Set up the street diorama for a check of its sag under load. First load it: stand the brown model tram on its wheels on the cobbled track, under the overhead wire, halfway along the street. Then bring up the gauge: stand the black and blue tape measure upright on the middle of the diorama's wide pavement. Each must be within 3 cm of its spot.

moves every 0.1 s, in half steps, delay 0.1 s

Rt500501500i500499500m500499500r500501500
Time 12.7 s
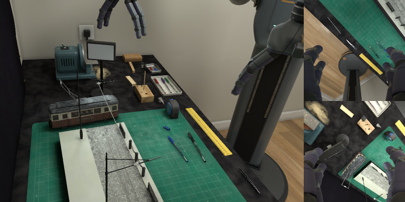C531 R477571501500600500590500456151t522413676i522587676m478587676r478413676e541475581 L581568381500600500410500544151t522588676i522412676m478412676r478588676e684517400

R504502489494502501500t500509500i500491500m500491500r500509500
R512506472485502501500t500512500i500488500m500488500r500512500
R521512457477504503500t500511500i500489500m500489500r500511500
R525518448471506504500t500508499i500490499m500490499r500510499
R528520447466506505500t500505500i500489500m500489500r500511500
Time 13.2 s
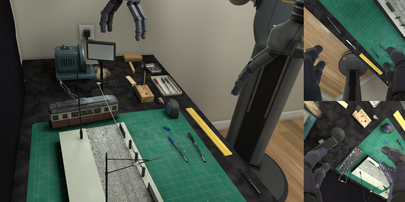C531 R481574492497599485588495453128t522426676i522573676m478573676r478427676e541479585 L581568381500600500410500544151t522588676i522412676m478412676r478588676e684517400

R529524449464504505500t500505500i500489500m500489500r500511500
R530526455462504504500t500506500i500489500m500489500r500511500
R529528461462504506500t500508500i500496500m500496500r500504500
R527532469462502506500t500508500i500496500m500496500r500504500
R528536475462502506500t500503500i500499500m500499500r500501500
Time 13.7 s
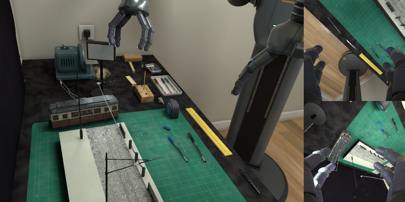C531 R489582478491586450587483454104t522438676i522561676m478561676r478439676e545487596 L581568381500600500410500544151t522588676i522412676m478412676r478588676e684517400

R527538479464504507500t500506501i500483500m500483500r500517500
R524542485464504507500t500501500i500498500m500498500r500502500
R521542488466504507500t500507500i500491500m500491500r500509500
R518540492470506506500t500501500i500507500m500507500r500493500
R515538495474506507500t500501500
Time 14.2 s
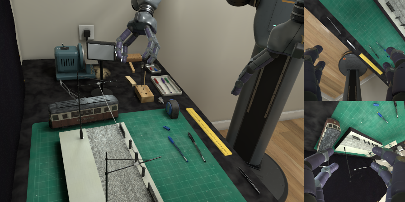C531 R493591473483567428587475457091t522443676i522553676m478553676r478447676e549504608 L581568381500600500410500544151t522588676i522412676m478412676r478588676e684517400

R513540495478508508500
R509542496482510506500
R509544498483512505500
R506552499485518505500
R502562498488526508500
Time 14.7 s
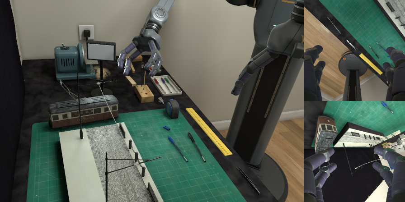C531 R495603472471552420583473452097t522442676i522558676m478558676r478442676e553527615 L581568381500600500410500544151t522588676i522412676m478412676r478588676e684517400

R497564495494532509500
R491558494502534509500
R486552497509534508500
R484546497513536507500
R484540497517534508500e419488421
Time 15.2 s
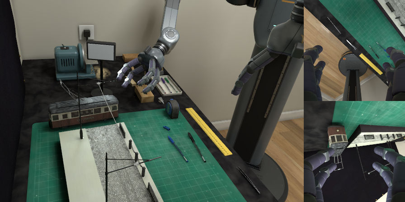C531 R491618471444550434567480428097t522442676i522558676m478558676r478442676e537527604 L581568381500600500410500544151t522588676i522412676m478412676r478588676e684517400

R484538497519532508500e424498416
R487534495517530508500e438520426
R487528495515528507500e452528437
R487520495513522507500
R491520496511518506500
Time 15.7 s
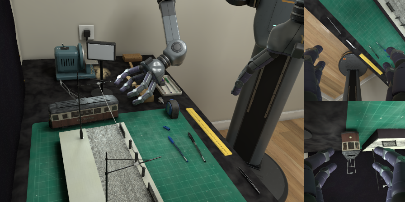C531 R487626471426553458547496412097t522442676i522558676m478558676r478442676e522531586 L581568381500600500410500544151t522588676i522412676m478412676r478588676e684517400

R495512497507512504500
R498506500504506501500
hold
hold
hold
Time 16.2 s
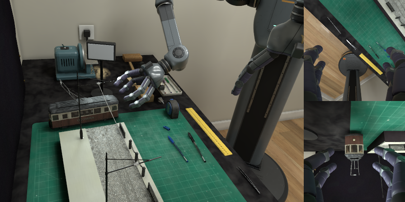C531 R485628471423553464542500409097t522442676i522558676m478558676r478442676e519533581 L581568381500600500410500544151t522588676i522412676m478412676r478588676e684517400

R484510490t500505500i500496500m500496500r500504500
R465524482
R454530478i500496500m500496500r500504500
R452532477t500503500i500496500m500496500r500504500
R457528481i500496500m500496500r500504500
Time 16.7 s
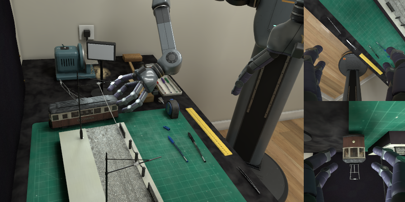C531 R476634467423553464542500409088t522447676i522554676m478554676r478446676e516535575 L581568381500600500410500544151t522588676i522412676m478412676r478588676e684517400

R465524482t500503500i500496500m500496500r500504500
R472520486t500508499i500488499m500488499r500512499
R479514492t500501500i500499500m500499500r500501500
R491506496t500499500
hold
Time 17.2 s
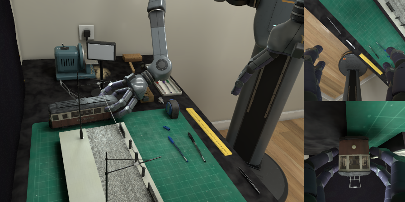C531 R469639464423553464542500409079t522451676i522548676m478548676r478452676e514537571 L580568381500600500410500544151t522588676i522412676m478412676r478588676e684517400

hold
R500500500
Rt500504500i500496500m500496500r500504500
Rt500505500i500495500m500495500r500505500
hold
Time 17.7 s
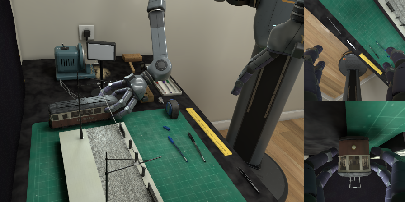C531 R469639463423553464542500409076t522452676i522548676m478548676r478452676e514537571 L581568381500600500410500544151t522588676i522412676m478412676r478588676e684517400

Rt500505500i500495500m500495500r500505500
Rt500505500i500495500m500495500r500505500
Rt500505500i500495500m500495500r500505500
Rt500505500i500495500m500495500r500505500
Rt500505500i500495500m500495500r500505500
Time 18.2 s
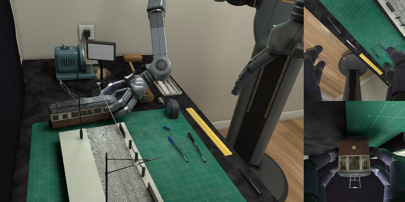C531 R469639464423553464542500409063t522459676i522541676m478541676r478459676e514537571 L581568381500600500410500544151t522588676i522412676m478412676r478588676e684517400

Rt500506500i500494500m500494500r500506500
Rt500506498i500491498m500491498r500509498
Rt500520494i500472492m500471492r500528492
Rt500532488i500455482m500454482r500545482
R502496500t500536487i500450479m500450479r500549479
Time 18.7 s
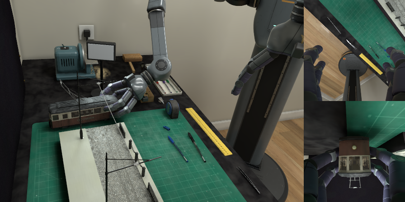C531 R469639464423553464542500409057t522462675i522539676m478539676r478462676e514537571 L581568381500600500410500544151t522588676i522412676m478412676r478588676e684517400

R505478503500496500500
R511458506498492500500t500534488r500548480
R520452512498486500500
R527458516498482500500
R520476512498486502500
